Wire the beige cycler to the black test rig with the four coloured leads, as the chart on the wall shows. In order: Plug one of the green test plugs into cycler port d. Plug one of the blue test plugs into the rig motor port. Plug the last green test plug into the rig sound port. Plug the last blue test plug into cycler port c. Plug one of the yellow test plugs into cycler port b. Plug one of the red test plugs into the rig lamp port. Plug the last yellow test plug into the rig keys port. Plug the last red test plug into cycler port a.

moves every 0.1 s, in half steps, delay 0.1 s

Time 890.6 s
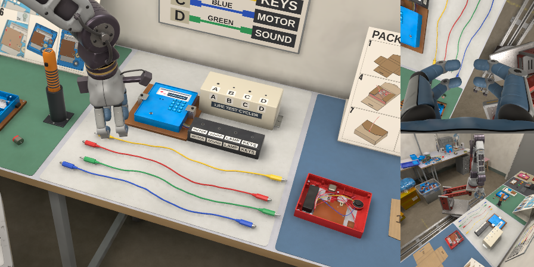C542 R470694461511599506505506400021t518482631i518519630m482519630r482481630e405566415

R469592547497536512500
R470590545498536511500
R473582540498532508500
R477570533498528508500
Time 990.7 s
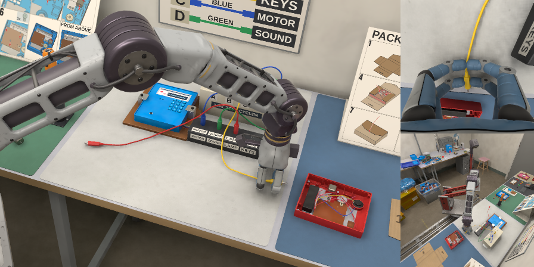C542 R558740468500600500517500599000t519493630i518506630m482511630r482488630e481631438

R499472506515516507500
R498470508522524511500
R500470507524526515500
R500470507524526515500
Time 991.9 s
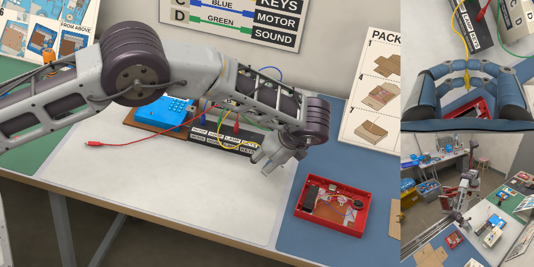C542 R556723474483584551565470570000t519493630i518506631m482511630r482488630e483628425

R495480516528520519500
R492480516530518520500
R493482519529518522500
R493482519529518522500
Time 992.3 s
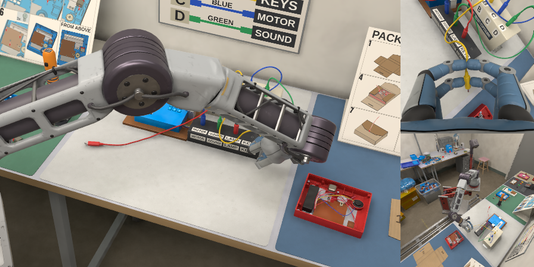C542 R554717479480567571579468552000t519493630i518506631m482511630r482488630e485630420

R492484521529516522500
R492486521529516522500
R491488523529514522500
R491488523529514522500
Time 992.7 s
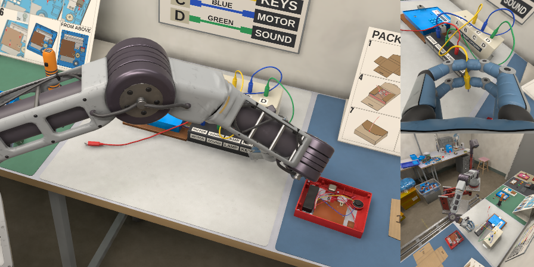C542 R553714483480551584588472538000t519493630i518506631m482511630r482488630e486632419

R490492524528514524500
R489494526528516524500
R491498527529516525500
R492500528529514525500
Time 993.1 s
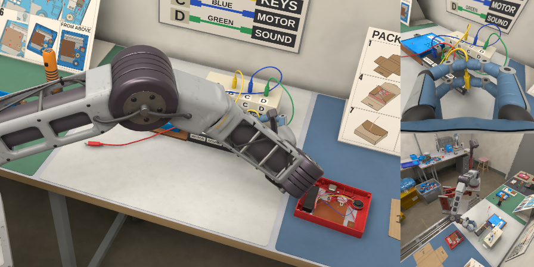C542 R551712489483529594595482523000t519493630i518506631m482511630r482488630e487635419

R494510529528514524500
R494514529526514523500
R493520526524512522500
R496522526520510517500
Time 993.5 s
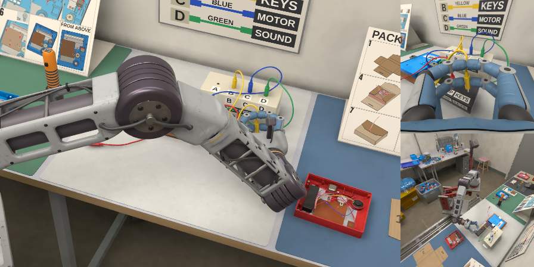C542 R549713495489508599599495512000t519493630i518506631m482511630r482488630e489641421

R498522522
R498516518506500501500
R498508511
hold
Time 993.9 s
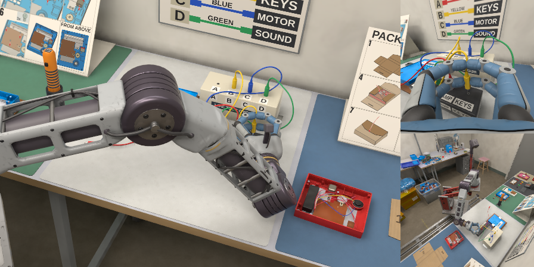C542 R549717499491500600600500509000t519493630i518506631m482511630r482488630e490648424

hold
hold
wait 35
R503504499496500507500
R504508500495500511500
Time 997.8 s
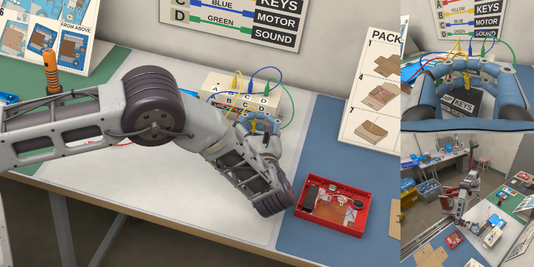C542 R549717500491500600600500509000t519493630i518506631m482511630r482488630e490648424

R506510501496500510500
R502510504
R500508504
R498508503
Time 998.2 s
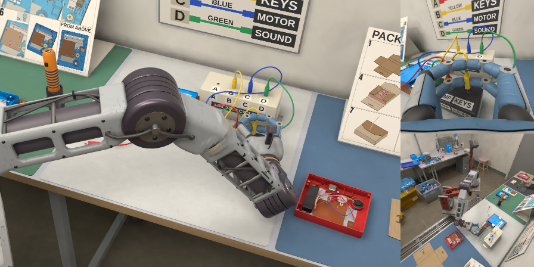C542 R550718500491501600599506509000t519493630i518506631m482511630r482488630e491650424

R500510500
R501510498
R499508497
hold
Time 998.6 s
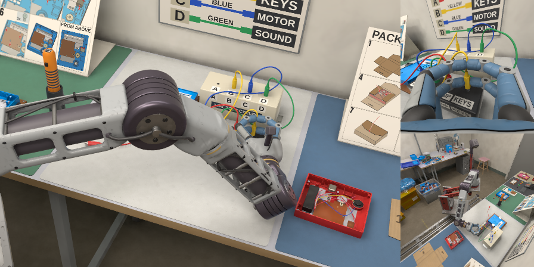C542 R550720500491501600599506509000t519493630i518506631m482511630r482488630e491651425

hold
hold
R500510500499500497500
R500520500501500494500
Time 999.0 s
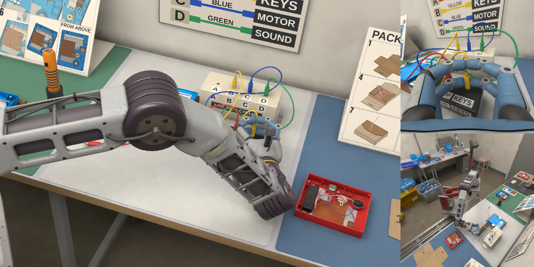C542 R550721500491501600599506509000t519493630i518506631m482511630r482488630e491651424

R498524499500500493500
R498522499500500493500
R498516499
hold
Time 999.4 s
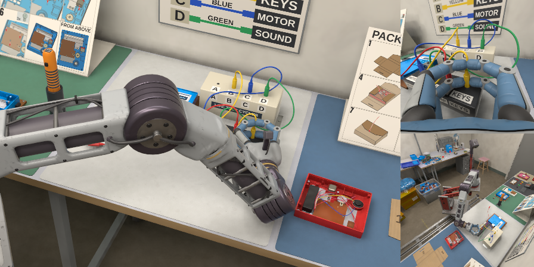C542 R550723500491501600600500509000t519493630i518506631m482511629r482488630e491653424

hold
R499512502500500500500
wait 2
R500508500
R500504500
R500504500t500501498i500496496m500496498r500505497
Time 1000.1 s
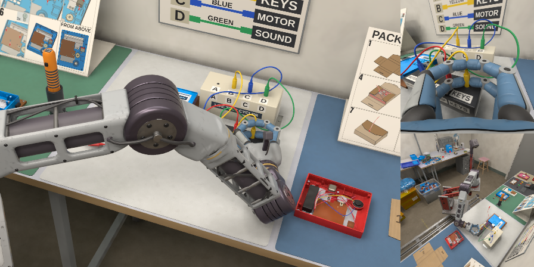C542 R550723500491501600600500509000t519493630i518506631m482510629r482488630e491654424

R500504500t500496500i500503499m500501500r500501500
Rt500492501i500509500m500504501r500498501
Rt500492501i500509500m500505501r500497500
Ri500507500m500504501r500497500
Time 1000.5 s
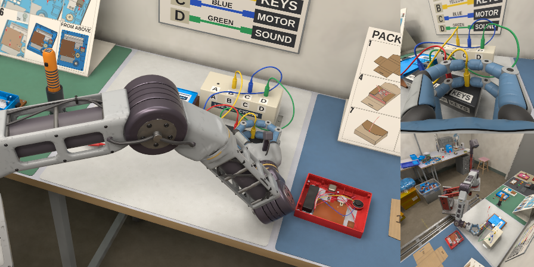C542 R550723500491502600600500509007t519488630i518510630m482513630r482487631e491653424

Rt500498500i500503500
Rr500500501
R501498498t500501500m500499500r500501500
R500498488
R501494475499500502500t500499500i500502500m500502500r500498500
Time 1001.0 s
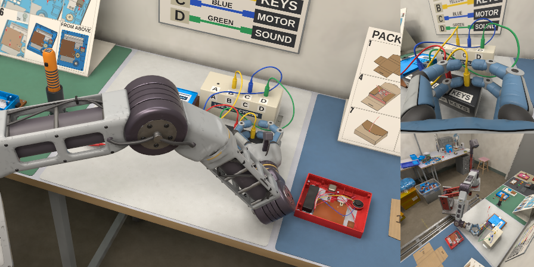C542 R550723500491501600600500509015t519484630i518515630m482515631r482485631e491654424

R504482458494502510500t500497500i500504500m500504500r500497500
R506468448486504519500r500497500
R505460449480504525500m500502500r500498500
R502458462476502528500
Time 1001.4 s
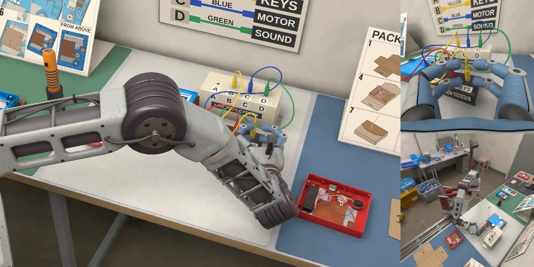C542 R551719490493507599599510506020t519482630i518518630m482518631r482482631e490644418

R502450473475502529500
R501442479473504528500
R499438486472504527500
R496436491471504524500
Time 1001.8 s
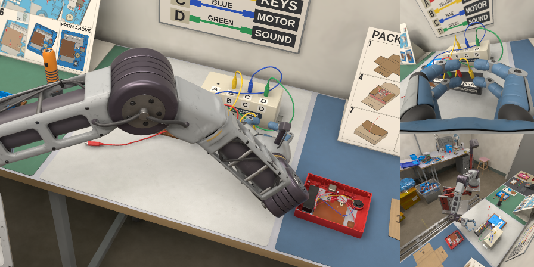C542 R551710485492521597596529501021t519482630i518519630m482518631r482482631e487632416

R486444496471506524500
R471454501473508525500
R458468503474508527500
R453478504474506527500
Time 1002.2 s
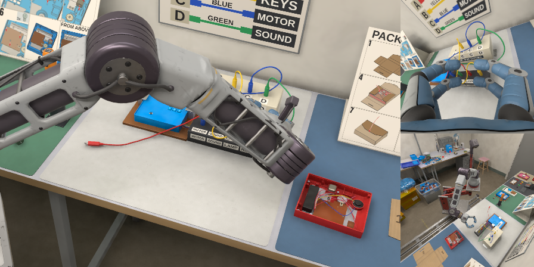C542 R548699484491539592589545489021t519482630i518519630m482518631r482482631e479617416

R450486505473508528500
R449492506472508527500
R446496507473508525500
R446500507474510524500
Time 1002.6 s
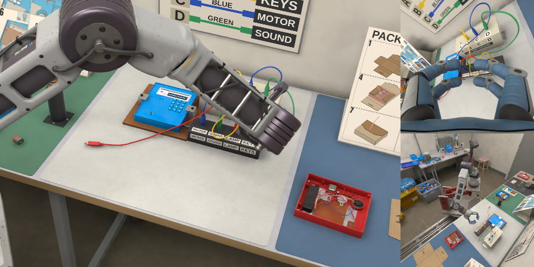C542 R538696484488553584577558474021t519482630i518519630m482518631r482482631e471606419

R445502509472512523500
R445504509470512522500
R443506509470512522500
R440508510470514519500
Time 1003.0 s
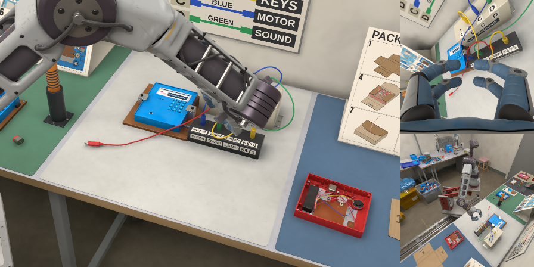C542 R526697486484567573564563456021t519482630i518519630m482518631r482482631e463597422

R439508512471516517500
R438510509469516516500
R438512509467516515500
R434514511468518513500
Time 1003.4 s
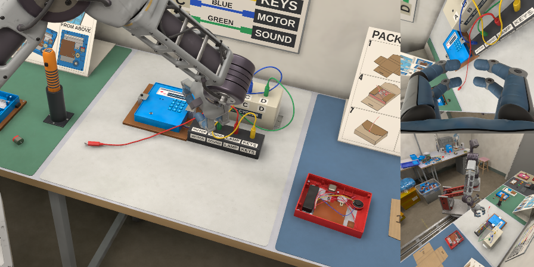C542 R514699488482579559550559436021t519482630i518519630m482518631r482482631e455591426

R432518512468518511500
R430520511467518508500
R428522510468520506500
R425526511467522504500
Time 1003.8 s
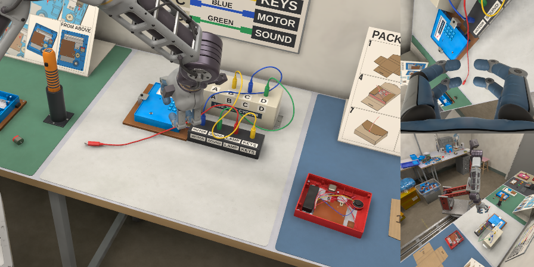C542 R500703490482589542536546419021t519482630i518519630m482518631r482482631e446586432

R423532511469522500500
R420538512471522498500
R418546508470524496500
R417554510471524494500
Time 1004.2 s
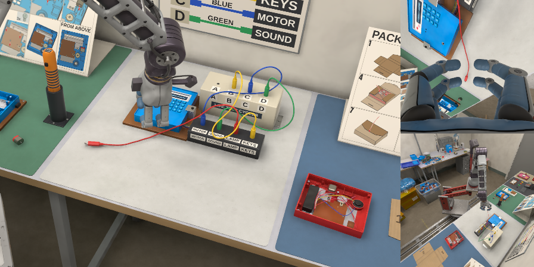C542 R484710491487596525521527406021t519482630i518519630m482518631r482482631e437582438

R418558508474524493500
R419560509477522491500
R428556507483520490500
R436550505487516490500
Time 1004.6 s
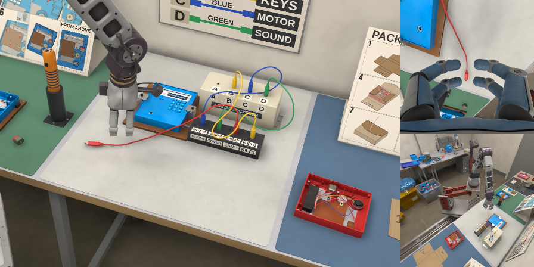C542 R465723493496600506504506400021t519482630i518519630m482518631r482482631e429584450

R453540504491512495500
R467528504494506499500
R483514501
R490506501498500499500
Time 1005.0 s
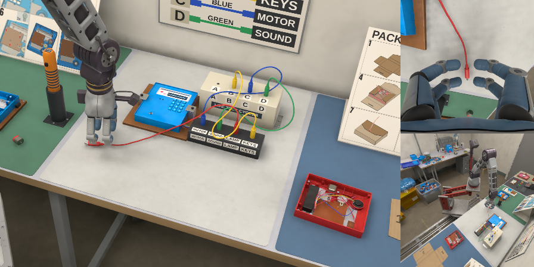C542 R457730494500600501497501400021t519482630i518519630m482518631r482482631e427586455

hold
hold
hold
R499522502500498500500
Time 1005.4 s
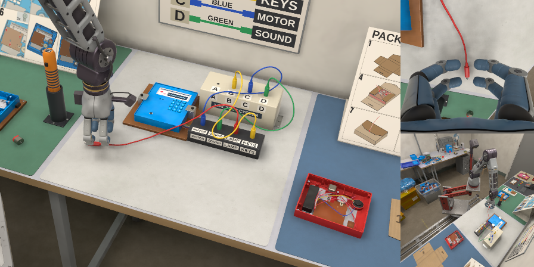C542 R455731494500600500497500400021t519482630i518519630m482518631r482482631e427586456

R499542502500496500500
R497546501
R500532500
R500522500
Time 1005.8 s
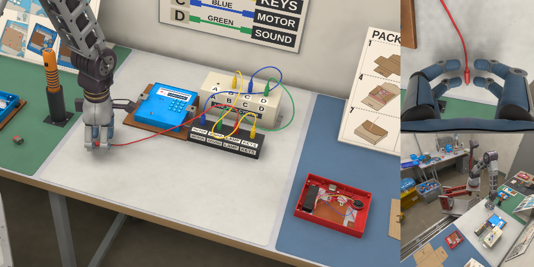C542 R455738494500600500499500400021t519482630i518519630m482518631r482482631e430590460

R500514500
hold
hold
Rt500504501i500497501m500497501r500503501
Rt500505501i500496501m500496501r500504501
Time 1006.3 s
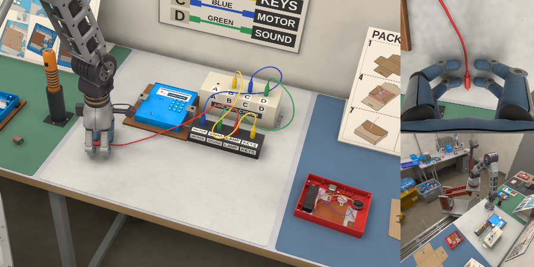C542 R455740495500600500499500400021t519482630i518519630m482519630r482482630e431592462

Ri500496500m500495500r500505500
Rt500503500i500495500m500495500r500505500
Rt500502500i500495500m500495500r500505500
R498506499t500502500i500495500m500495500r500505500
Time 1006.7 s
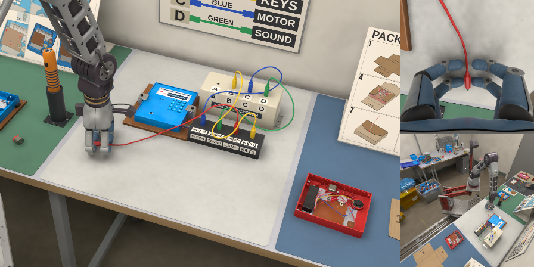C542 R455740495500600500499500400011t519487630i518514630m482514630r482487630e431592462

Rt500503500i500495500m500501500r500499500
Rt500503500i500495500m500501500r500499500
Rt500503500i500495500
Rt500503501i500496501
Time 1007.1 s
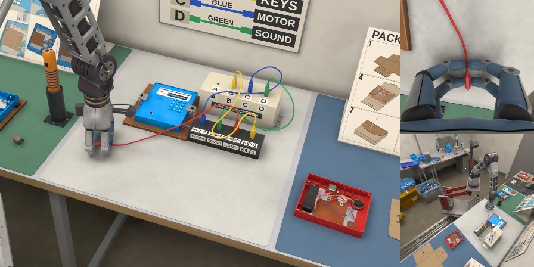C542 R455740495500600500499500400003t519490630i518509630m482513630r482487630e431592462

Rt500503501i500496501
Rt500503501i500495501
Rt500504500i500495500
Ri500494500
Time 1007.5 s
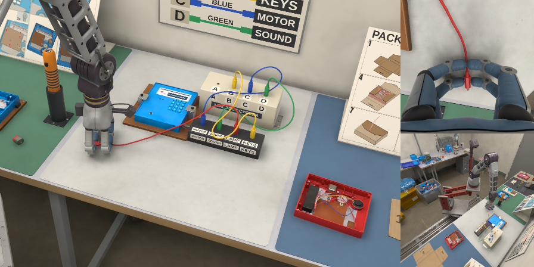C542 R455740495501600500499500400000t519492631i518507631m482514630r482486630e431592462

Rt500501498i500497498m500498499r500502499
Rt500503497i500494496m500494497r500506497
Rt500505496i500491494m500491496r500509496
Ri500491495
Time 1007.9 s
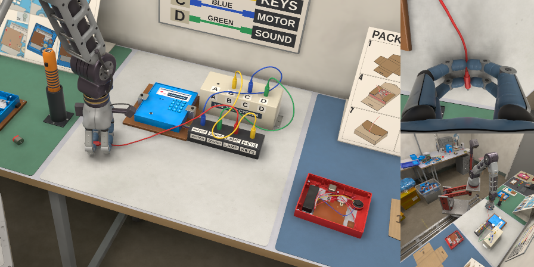C542 R455740495501600500499500400000t519492630i518507630m482513630r482487630e431592462

hold
hold
hold
hold
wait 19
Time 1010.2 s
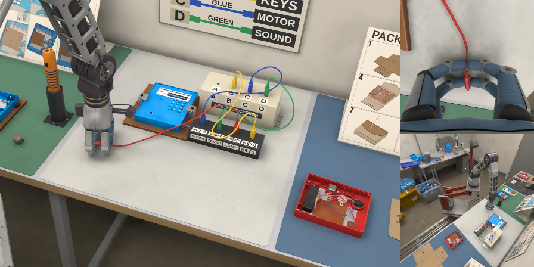C542 R455740495501600500499500400000t519492630i518506630m482511629r482488629e431592462

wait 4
R503494502503500499500
R508484502507500497500
R513468506512498491500
R518456509519498488500
R523444512525496482500
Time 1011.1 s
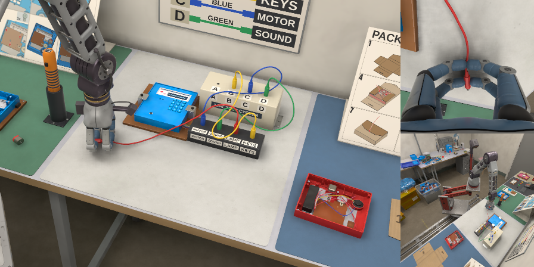C542 R457736496505600507500507400000t519492630i518506630m482512629r482488630e428587457

R525438513527496479500
R528434515527494475500
R531436519527494472500
R534438521525494471500
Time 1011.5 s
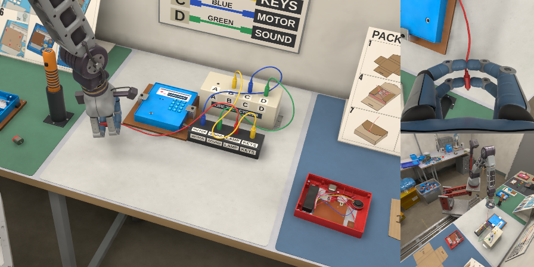C542 R462724499517596523505523403000t519492630i518506630m482511629r482488630e424581449

R538442523522496469500
R545448525518496467500
R552452530516496465500
R556456534515498464500
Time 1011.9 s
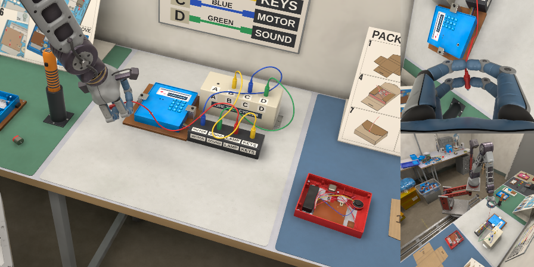C542 R471712504536585539515536408000t519492630i518506630m482511629r482488630e419576443

R559462538513498463500
R562468540509500463500
R564474541507500462500
R564476544505502461500
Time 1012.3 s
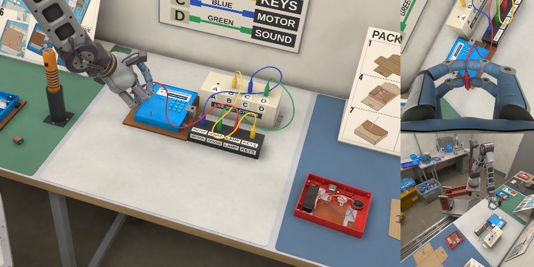C542 R484703512555569546526538411000t519492630i518506630m482511629r482488630e420578445

R564480544502504462500
R564484544501506461500
R566486542498506461500
R563488543498508461500
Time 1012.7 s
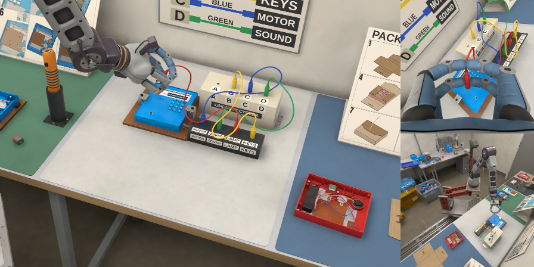C542 R498698521573551546534532411000t519492630i518505630m482511629r482488630e424584454

R563490543497510463500
R561494542495512462500
R562496540495512462500
R560502539496514465500
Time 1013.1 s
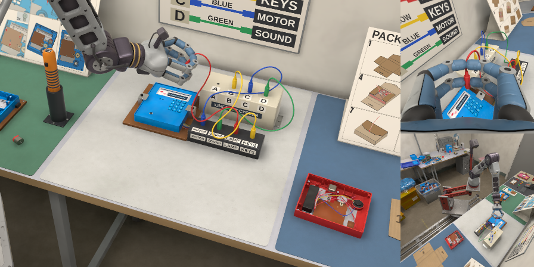C542 R512695529587530539534520408000t519492630i518505630m482511629r482488630e430594465

R560510537495516466500
R553526532492518467500
R545540525490518470500
R531544514492514479500
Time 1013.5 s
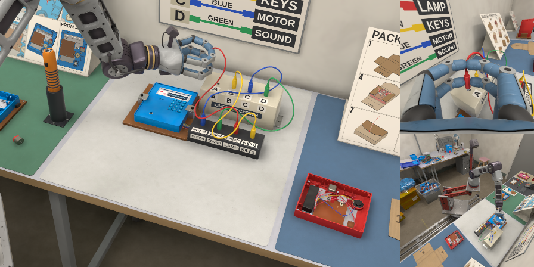C542 R524697537596510528527508404000t519492630i518505630m482511629r482488630e437610477

R519538507494510487500
R512530503497506493500
R508524502
R504512500
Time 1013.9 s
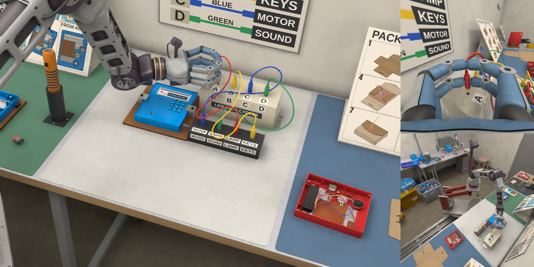C542 R529705539598500520520500402000t519492630i518505630m482511629r482488630e441624484

hold
R500498500500500500500
R500500500
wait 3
R501504498505500499500
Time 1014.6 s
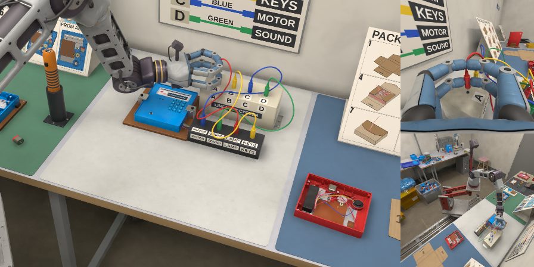C542 R530706539598500519519500402000t519492630i518505630m482511629r482488630e441626485

R501510498510500499500
R503512499
R503508499503500499500
R503508499
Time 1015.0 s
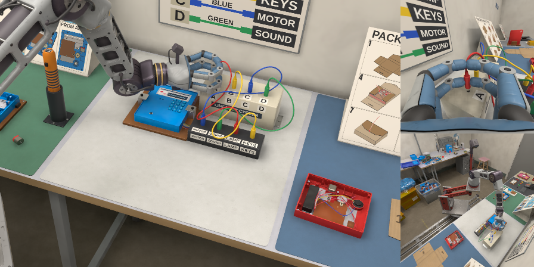C542 R530708539598499519519505402000t519492630i518505630m482511629r482488630e442627485

R502508501
R502510501
R498512499
R498514499497500501500
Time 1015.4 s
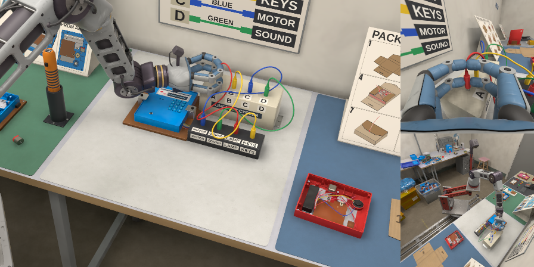C542 R531709539598498519519505402000t519492630i518505630m482511629r482488630e442629486

R497516501495500501500
R500520500495500501500
R498522499493500500500
hold
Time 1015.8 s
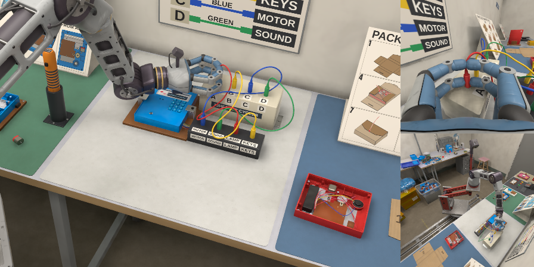C542 R531711539598499519519502402000t519492630i518505630m482511629r482488630e442630486

R500512500496500502500
R500512500
hold
R498512499498500499500
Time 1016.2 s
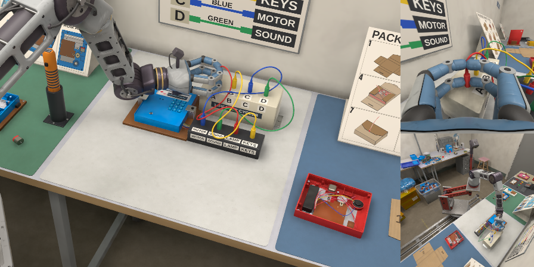C542 R531712539598500519519501402000t519492630i518505630m482511629r482488630e443630486

hold
hold
R500508500
R500504500
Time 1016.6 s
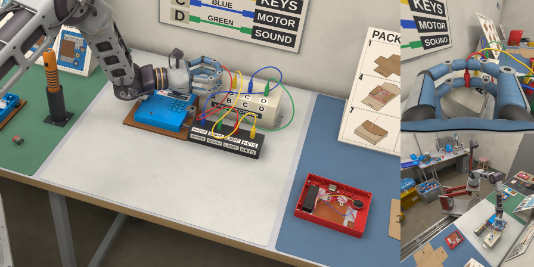C542 R531712539598499519519500402000t519492630i518505630m482511629r482488630e443631486

Rt499502498i500496497m500496498r500505498
R500504500t499497500i500504500m500501500r500500499
Rt500493500i500509500m500503501r500497500
Rt500493501i500510501m500503501r500497501
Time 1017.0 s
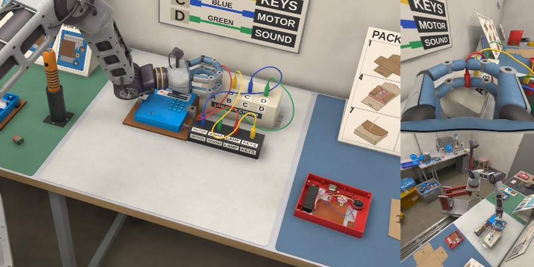C542 R530712539598500519519500402001t518490630i518507630m482513630r482488630e442630486

Rm500503501r500497501
Ri500503501m500502501
Rm500501500r500499500
R498500499
R488498497t500501500
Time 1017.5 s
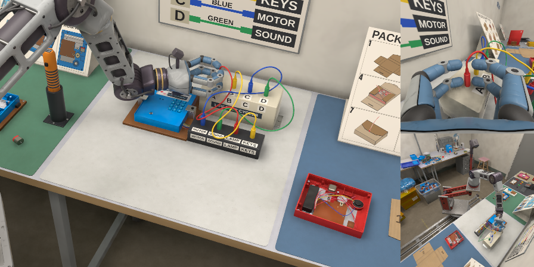C542 R531712539598500519519500402015t518484631i518515631m482515631r482485631e443631486

R475494494499500502500t500499500i500501500m500501500r500499500
R459484491495500509500t500497500i500503500m500503500r500497500
R445474490490500517500
R441460490488502523500
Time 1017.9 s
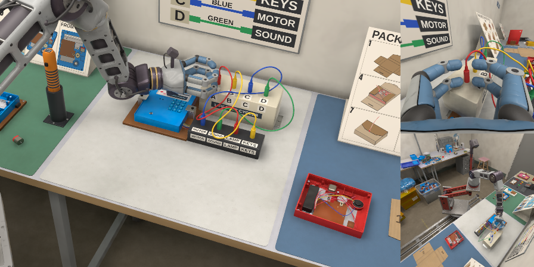C542 R526711538598502519519499402017t518484631i518516631m482516631r482484631e440627486

R448454489487504529500
R454440491491504534500t500496500i500504500m500504500r500496500
R459432491495504535500t500493500i500507500m500507500r500493500
R462426493501500533500t500490500i500510500m500510500r500490500
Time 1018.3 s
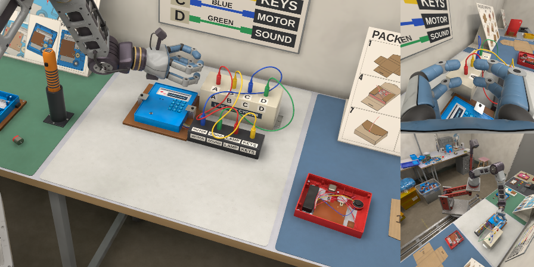C542 R515702536596523517519495402022t518481631i518519631m482519631r482481631e430608479

R468432495504500533500t500489501i500511500m500511500r500489500
R482456496504500521500t500489505i500512505m500512505r500488505
Rt500491507i500511508m500510508r500489508
Rm500507507r500493507
